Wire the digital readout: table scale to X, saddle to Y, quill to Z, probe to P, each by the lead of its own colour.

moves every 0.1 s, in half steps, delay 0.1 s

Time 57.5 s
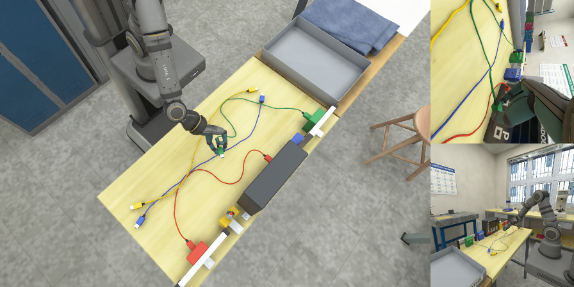C568 R510699324526576441592500540006t513526604i513552605m506538553e456608396

R621534484500428500500
R603536479501448498500
R580534479501466498500
R547522484
R523512491
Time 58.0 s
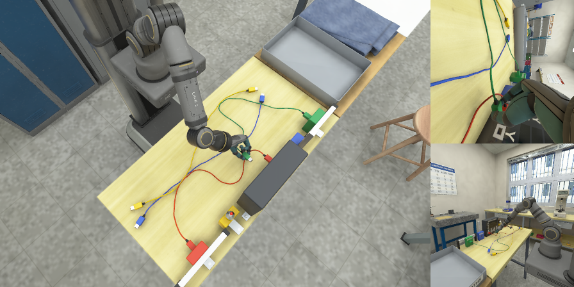C568 R532706321547577456569500573006t513526604i513552605m506538553e471623380

hold
hold
hold
hold
hold
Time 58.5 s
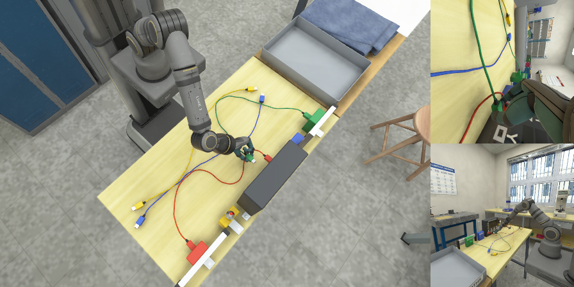C568 R533707321547576456568500573006t513526604i513552605m506538553e471624380

hold
R498498499
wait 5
R507496485
R517496470500500503500
R525496461
R529496459
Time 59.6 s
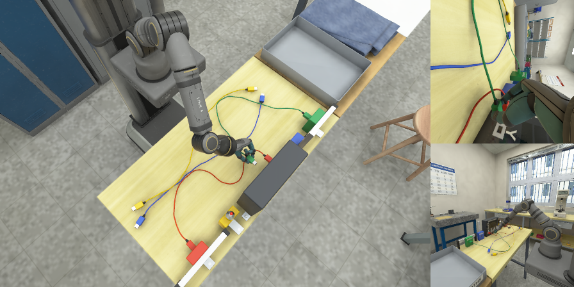C568 R535706318547577456568500573006t513526604i513552605m506538553e472626378

R526496469502500501500
R522498477
R516500484
R514500486
R513500487
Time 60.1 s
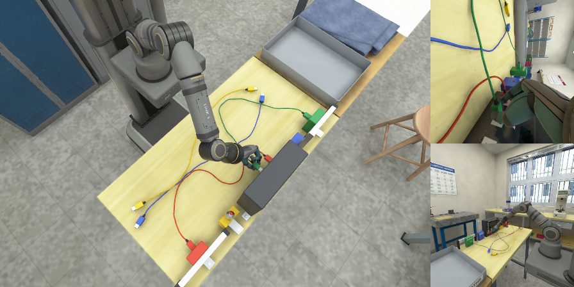C568 R539706313546578457568500573006t513526604i513552605m506538553e475630375

R513498487
hold
hold
hold
hold
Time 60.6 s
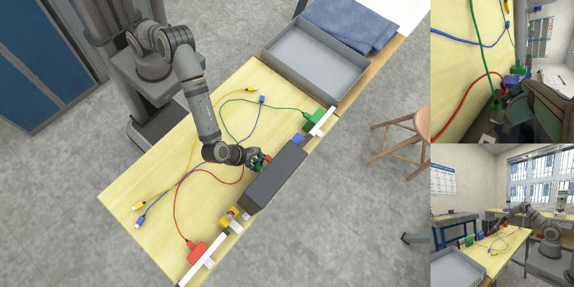C568 R540706312546578457568500573006t513526604i513552605m506538553e475632374

R502500494500498500500t500517494i503484494
R503500490t502528487i505474487
R504500485500496500500t503534482i507468482
R506500484t503534482i506467481
R505500481498496499500
R508500478
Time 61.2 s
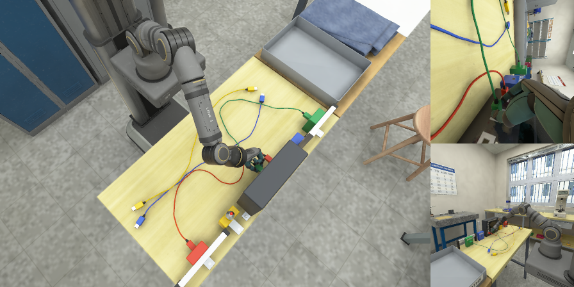C568 R541706311547578458567500574004t514528604i513552605m506538553e475633373

R508500478497498500500
R509500476
R508500478
R507500480
R505500481498502499500
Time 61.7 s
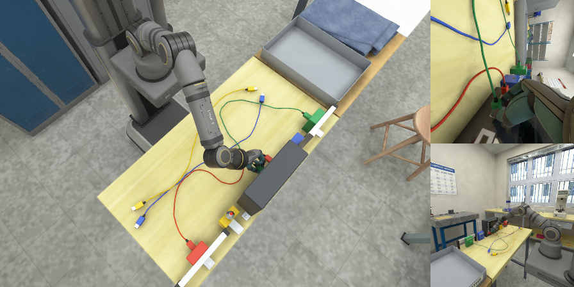C568 R542706309548578459565500576003t515530603i514553606m506538553e476636372

hold
R502500488
R500500494498504499500
R499500502498506499500
R499500507498508499500
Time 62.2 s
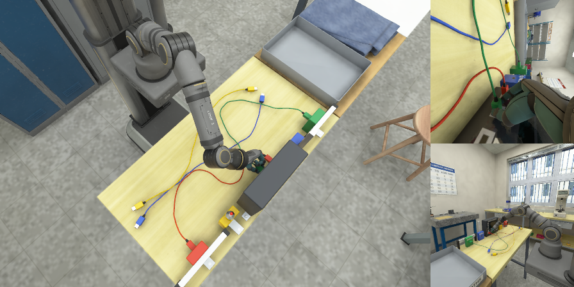C568 R541706309548578459565500576003t515530603i514553606m506538553e476635372

R499500507
Rt503532483i506465480m500500499
R499498504500502500500
Rt505533482
hold
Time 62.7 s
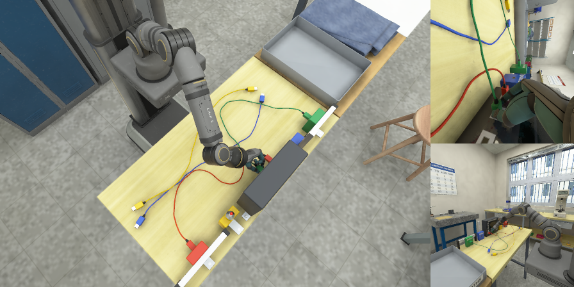C568 R541706310547577457568500574004t513528604i513552605m506538552e476633373

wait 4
Rt503519493i503482493
R497498503t501500500i500499500
Rt500499500i500501500
R496498505t500499500i499502500
R487486515t500499499i500502499
R480472530503502503500t500499499i500502499
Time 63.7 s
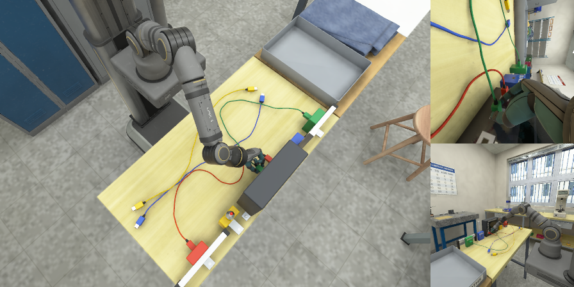C568 R541706311547577457568500573009t513525604i513554606m506538552e475632374

R478456552513508506500t500492500i500508500m500499504
R481448570528518510500t500491500i500506500m500499505
R491452579542526515500
R503462581554534519500t500497500m500500505
R514474580561536520500i499501500m500500505
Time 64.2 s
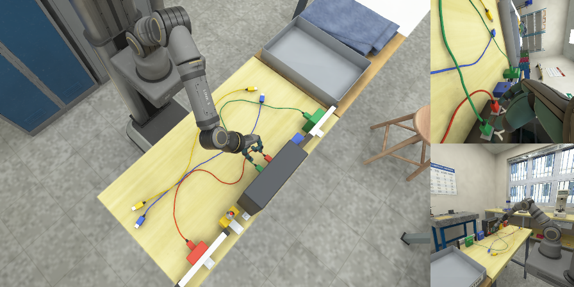C568 R538698322539585465575494566020t513516604i513561605m506537557e473623381

R520482579563538521500t500501500
R523486579564538520500m500500503
R524490580563538521500
R524496580563540521500
R524498580563540521500
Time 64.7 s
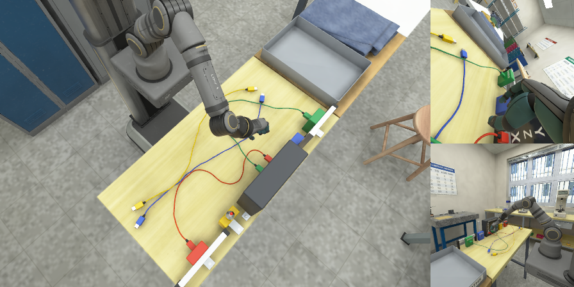C568 R541695341519598500591482536019t513517604i512562605m506536562e474619389

R521502580564540520500
R520504579564538520500
R520510579564538520500
R521514578564538520500
R520522579563538521500
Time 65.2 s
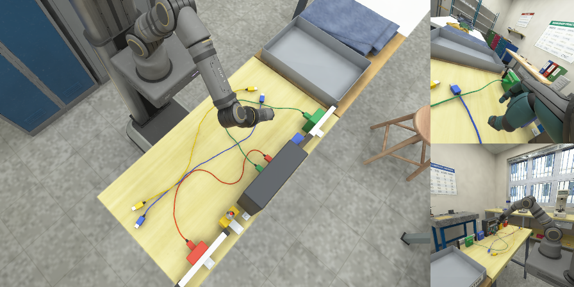C568 R545696357511592537599487504019t513517604i512562605m506536562e476619392

R520528576561536520500
R516538568548530517500
R513540553535520511500
R507532532519512505500
R503520518
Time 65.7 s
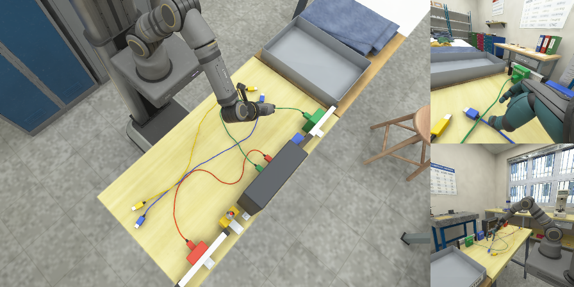C568 R548702370511578562599499484019t513517604i512562605m506536562e478620393

hold
hold
hold
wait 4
R503506518
R505514538
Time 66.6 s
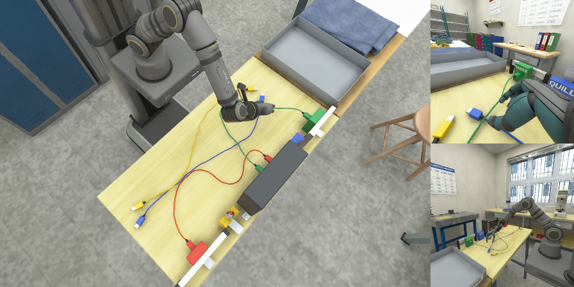C568 R549704372512577563598500482019t513517604i512562605m506536562e479621393

R508530559
R508542562
R508546553
R506546539
R502538525
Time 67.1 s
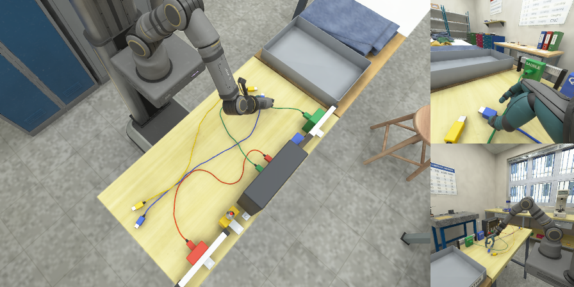C568 R550710382511577563598500482019t513517604i512562605m506536562e480621395

R501532517
hold
R500512506
hold
hold
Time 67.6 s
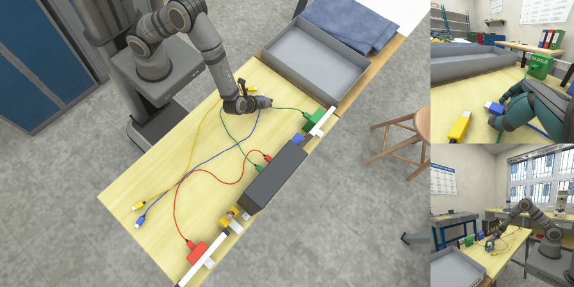C568 R551715385512577563598500482019t513517604i512562605m506536562e482623394

hold
R498498499
Rt500504500i500496500
R498500499
Rt500504500i500496500
Rt499504500i500496500
Ri500496500
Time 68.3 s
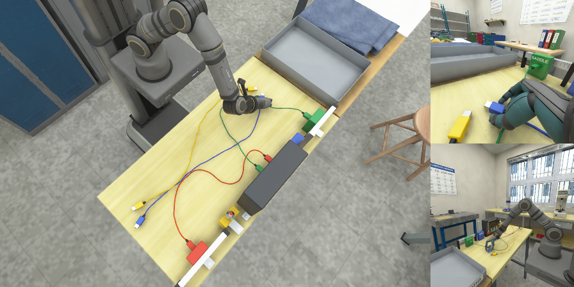C568 R551716385512577563598500482013t513521604i513557605m506536562e482623394

Rt500503500i500496500
Rt500503500i500495500
Rt500503500i500495500
R498492496t500504500i501495500
R496478489t500502499
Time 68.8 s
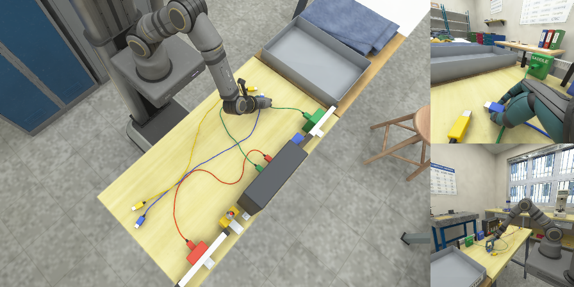C568 R551716385512577563598500482008t513524604i513553606m506536562e482623394

R491458482498510499500t501508498i502491497m500500498
R484438479494526492500t501514496i502486495m500500497
R475428479490546487500t501515496i502486495
R472428484487560481500m500500497
R468432486488570480500m500500497
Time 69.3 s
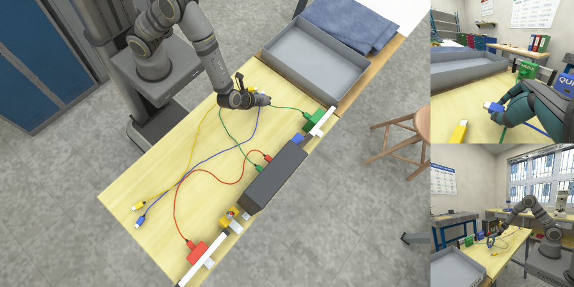C568 R548705381528578556593493464006t512525604i513551605m506537559e473614399

R466438487491574477500
R469446481495576478500m500500497
R473454470498576477500
R485466456501578480500
R495480444505578481500t502513496m500500498
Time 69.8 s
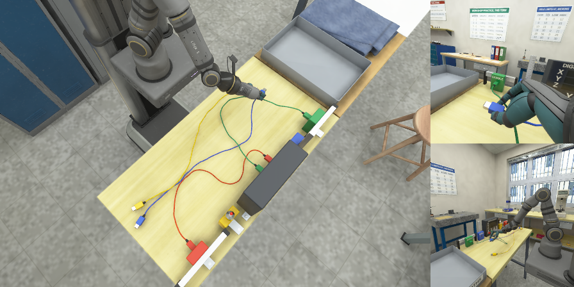C568 R545695378559574533566480428006t512525604i513551605m506537556e460607407

R503496440508580484500
R512506439512580486500
R515514442513580487500m500501498
R519518443515580492500
R521522447518580494500e568526525
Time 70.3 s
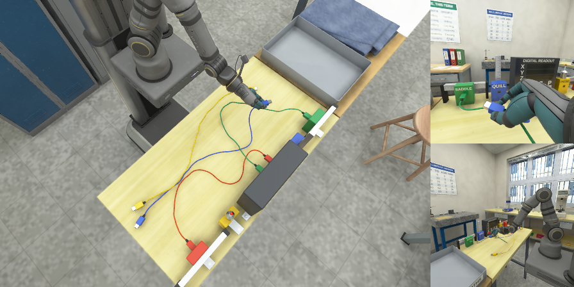C568 R546694366575566501519480404006t513525604i513551605m506537553e462607410

R524524447520580498500
R530524449522580502500
R534526450522580505500
R538528451524578509500
R540530452524578512500
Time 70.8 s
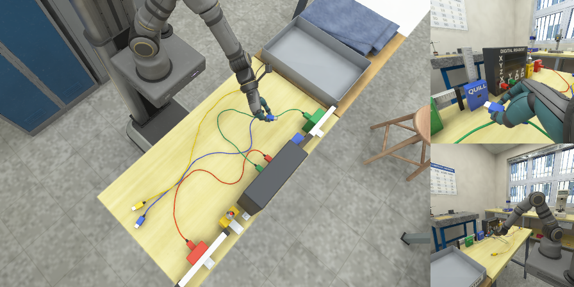C568 R552698354568568471467492406006t513525604i513551605m506538553e476613414

R540534455523568514500
R540536458518554513500
R532532464514536509500
R521520475
hold
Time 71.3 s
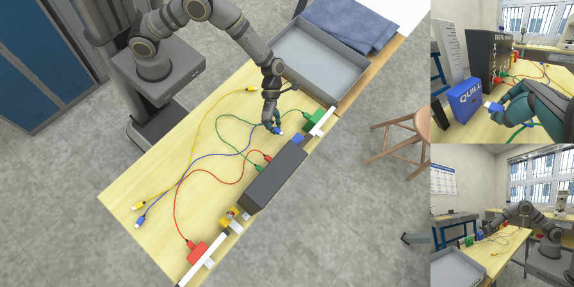C568 R559705346547577457433499425006t513525604i513551605m506538553e491626409

hold
hold
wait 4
R510502488505504504500
R519504477511506509500
R523504472
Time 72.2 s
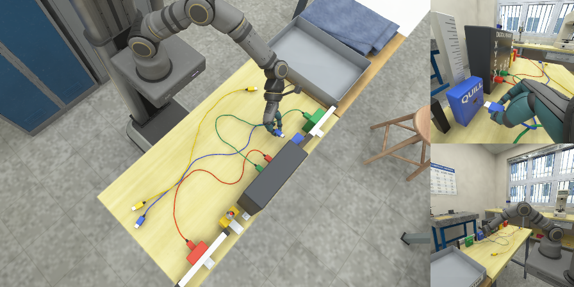C568 R560705345546577456432499427006t513525604i513551605m506538553e492629408

R521502475
R515500482
R513498485
R512498486
R512498486
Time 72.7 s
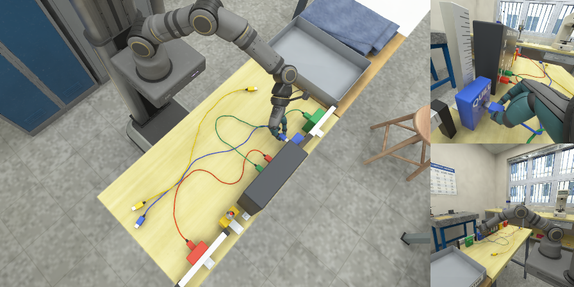C568 R564706340542581459430500429006t513525604i513551605m506538553e496635403

R508500491500500500500t500513496i502486495
hold
hold
hold
R505500497t503517495i503483493
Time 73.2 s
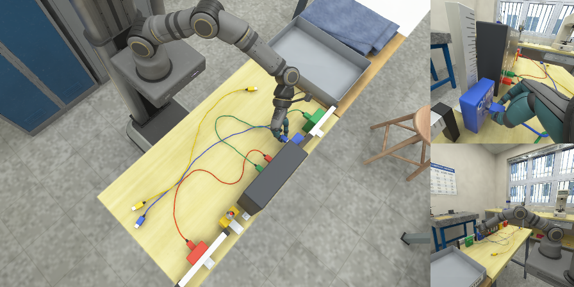C568 R565706339542581459430500429006t511526604i513551605m506538553e496636403

R509500495500502500500t505527488i506473486m500500501
R512500495t506534483i507467480
R515500494500504500500t506534482
R518500494i507466479
R521500494501504498500m500500499
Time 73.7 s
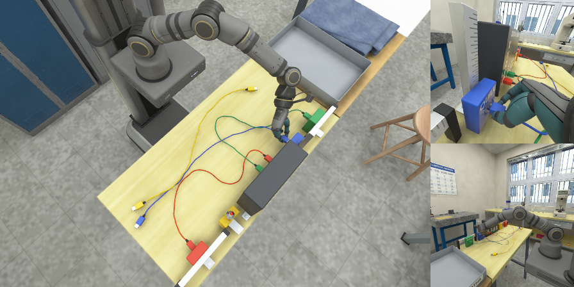C568 R566706339541581458429499430004t511527604i513551605m506538553e497638402

R521500491
R521500491
R518500491
R516500493t508531484
R516502493498498499500t507531483i508464479
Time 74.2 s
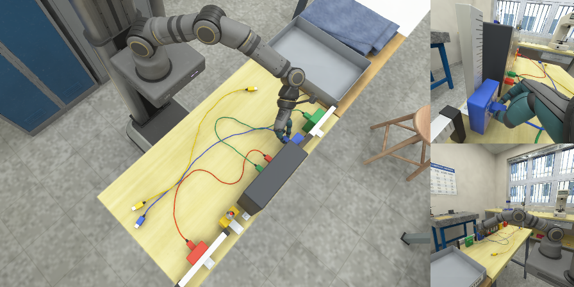C568 R568706338540581458427500432003t510529603i513552606m506538553e498641401

R514502493
R508502496
R503502500500496497500
R494502500500492497500
R488500498500490500500
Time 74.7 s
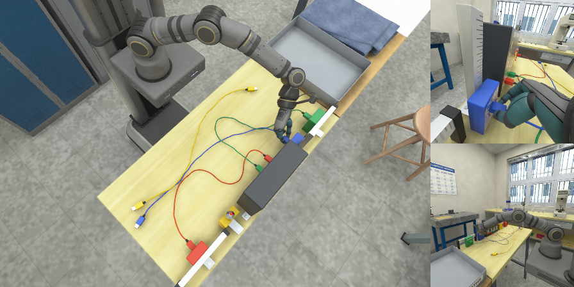C568 R567706338540581457427500431003t510529603i513553606m506538552e498640402

R488500498500492500500
hold
hold
Ri507466480
R496500499
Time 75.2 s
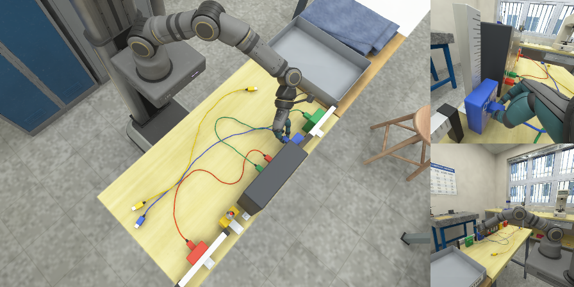C568 R567706338542581459430500429004t513527604i513551605m506538552e497637402

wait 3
Rt503534482
hold
hold
Rt501518493i503481492
R494500500t501500500i500499500
Rt500499500i500501500
R493498502t500499500i500502500
R481488507t500499499i500502499
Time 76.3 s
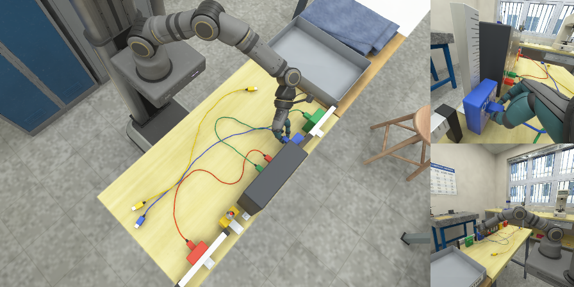C568 R566706338542581459430500429008t513524604i513552606m506538552e496637402

R463474510i500503500
R428458499496494505500t500493500i500508500m500499504
R395450482492484509500t499493500m500499505
R367454456483470520500
R351464438477458530500t500498501m499500505
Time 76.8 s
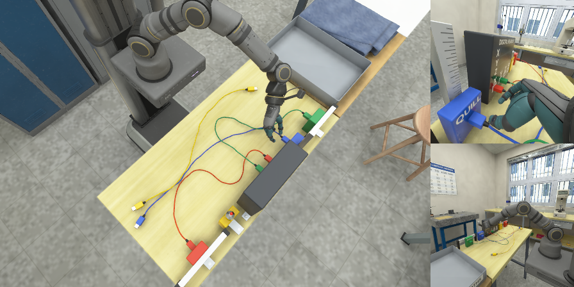C568 R555700338542581458433496426018t513517604i513560605m506537556e491627404

R347476424472450539500t500501501i499501500m499500505e423434514
R347484419471448547500t500502500
R351492417470448551500m500500503
R353494416472450555500
R356498416475450558500
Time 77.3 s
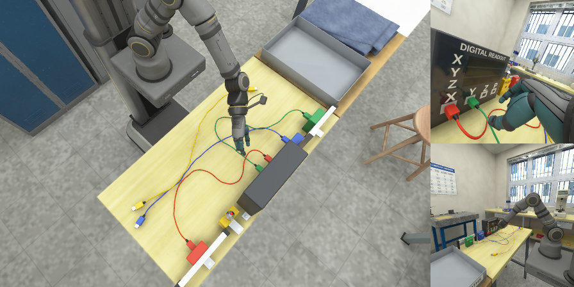C568 R523695321532583455470463412019t513518604i513561605m505536562e473613406

R361498417478452560500
R365498418480454561500
R368500421483454564500
R372500422487454565500
R375502424490456568500
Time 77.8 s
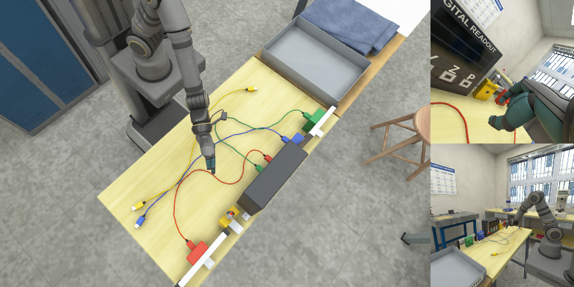C568 R496695305511586450517449416019t513518604i513561605m505536562e465610399

R379502427493456567500
R383504428496456567500
R384504429499456567500
R386506431500456568500
R387508432503456568500
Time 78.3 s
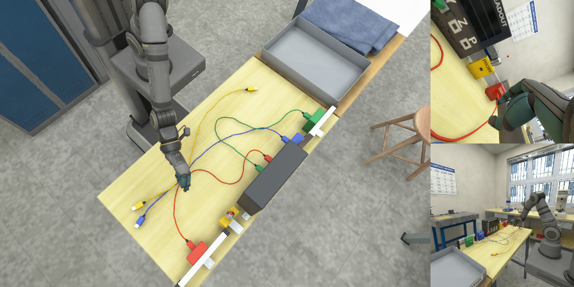C568 R474696292490585448556462427019t513518604i513561605m505536562e460611392

R389510430504456566500
R386516428505460562500
R387522429505464554500
R405530439505474538500
R431532455505484522500
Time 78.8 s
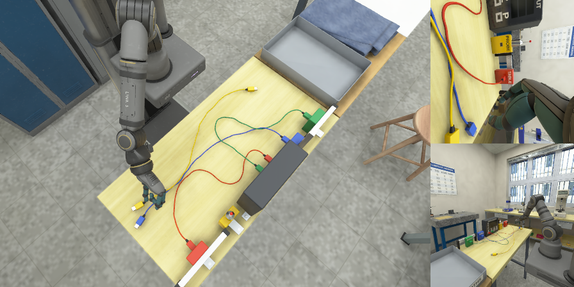C568 R450699277470577444585495447019t513518604i513561605m505536562e452617378

R462526474
R482514487
hold
R498500499499500502500
hold
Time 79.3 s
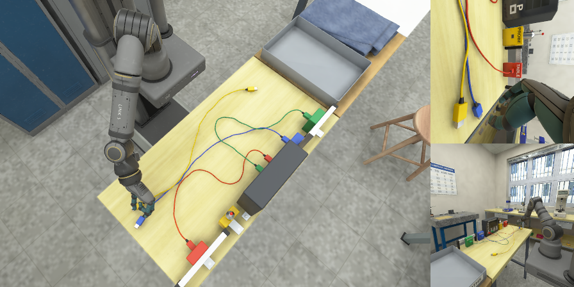C568 R445702274468577444587500450019t513518604i513561605m505536562e451620374

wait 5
R503500500
hold
hold
hold
hold
R500500500
hold
hold
R497516495
R495532488
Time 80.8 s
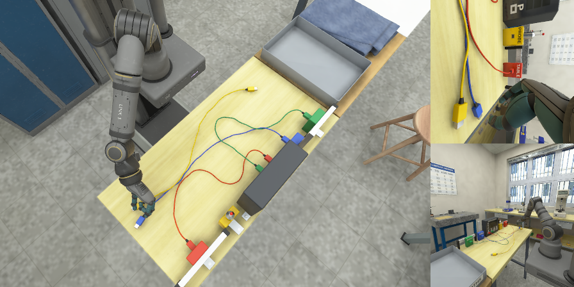C568 R445702274468576444586500450019t513518604i513561605m505536562e451620374

R491550479
R488556477
R490550478
R491542482
R493532486
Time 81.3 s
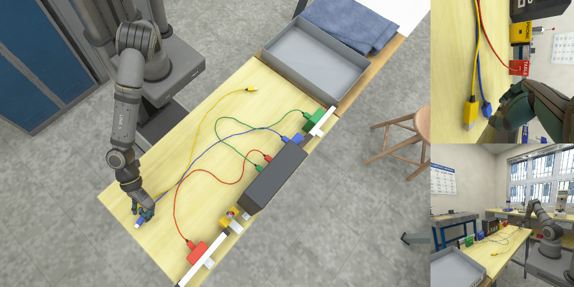C568 R443711270468577444587500450019t513518604i513561605m505536562e451627367

R493526489500502500500
R495518493
hold
hold
hold
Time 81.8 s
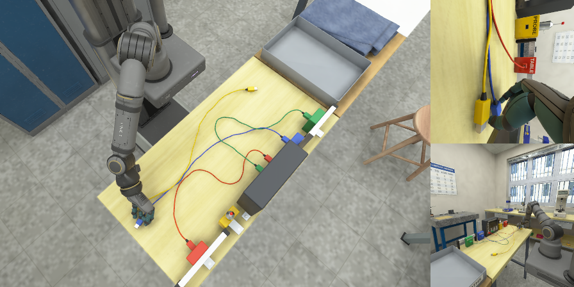C568 R442715268467577445586500449019t513518604i513561605m505536562e451629365

hold
Rt500504500i500494500
R500502500
Rt500504500i500494500
Rt500504500i500494500
Ri500494500
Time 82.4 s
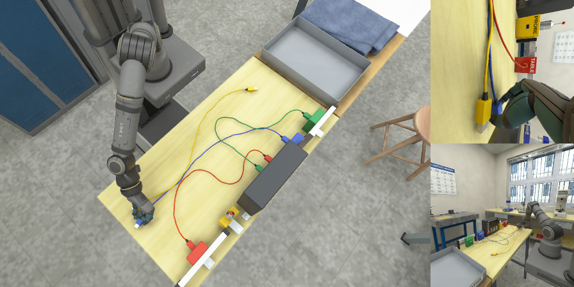C568 R442716268467577445586500449011t513522604i513555606m505536562e451630365

Rt500503500i501494500
Rt500504500i501493500
R502496501t500501500i500496499
R506486505t500505498i501492497m500500499
R513470513500498500500t501510497i502490495m500500497
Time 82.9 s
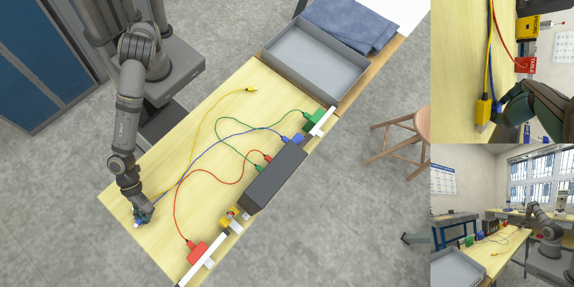C568 R442715269467577445586500449008t513523605i513550606m505536562e451629365

R531446528500490500500t501507498i501495498e510460537
R551428545500480500500m500500497
R581422562500460500500m500500497
R610428574502442501500
R631444581503428500500t501507499i501493498m500500497
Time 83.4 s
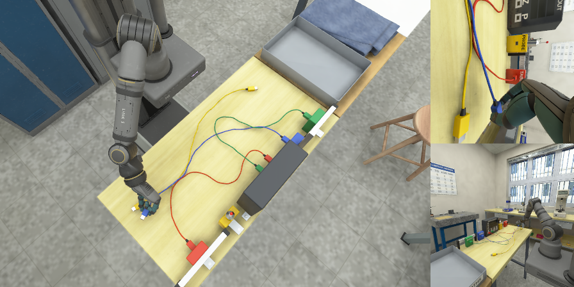C568 R451704275474576441592500460007t513523604i513550605m505537558e452622372

R642460585503422500500t501508498i501492497
R650476586503418500500t501510498i501490497m500500497
R652486586501418498500t501511497i502489496
R654496587501418498500t501513496i502488496m500500498
R655502586501418498500m500501498
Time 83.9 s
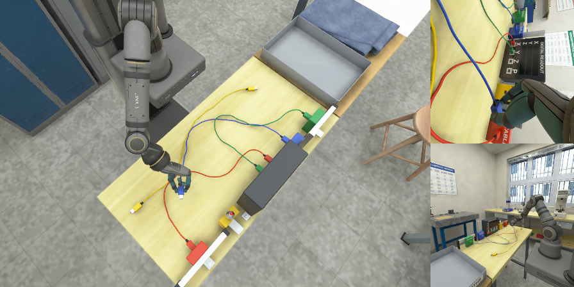C568 R483698293511577437599500516007t513524604i513549605m505537555e454615381

R654512584500418500500
R652520580500418500500
R647530574501424498500t502510497i502489496
R638538563501434498500t501506499i501493498
R615540544501452498500t501504499i501495498
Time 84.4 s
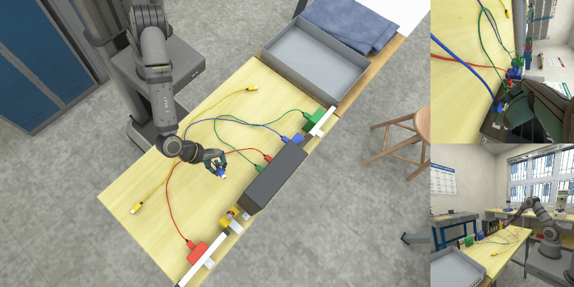C568 R510701308539577449580500561007t513524604i513550605m505538553e460619378

R587538523500470500500t501506499i501494498m500500501
R550526508t501506499i501495499
Ri501494498
Ri500495499
Ri500494498
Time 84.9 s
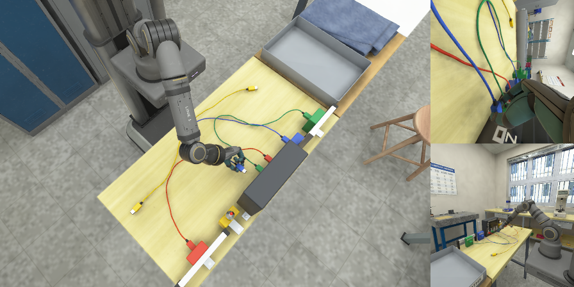C568 R525707312547577457568500574008t513524604i514550605m505538554e466626374

hold
Ri501494498
hold
hold
R498500499
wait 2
R498498499
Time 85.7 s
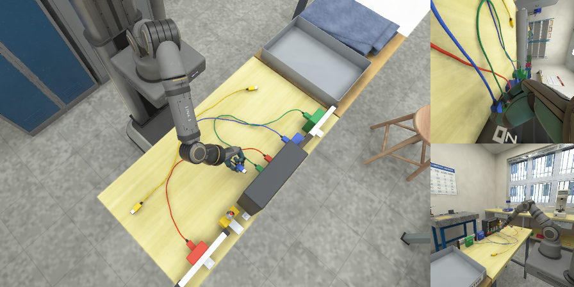C568 R525707312547577457568500573008t513524604i513550605m505538554e467626374

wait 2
R507498485502500504500
R516496472502500507500
R526496462502498510500
R529496462502498510500
R526498469501500508500
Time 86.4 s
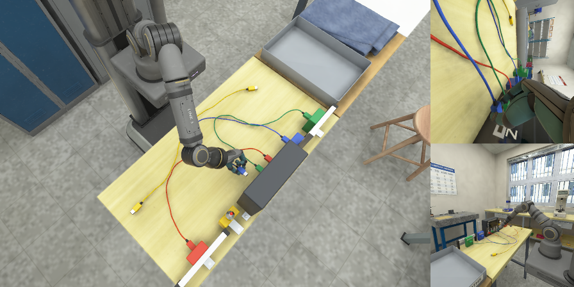C568 R527706308544579458568502574008t513524604i513550605m505538554e469630371

R521498478500500506500t500507498i501493498
R516498484t500506499i501495499
R514498486
R513500487
R512500489i501494498
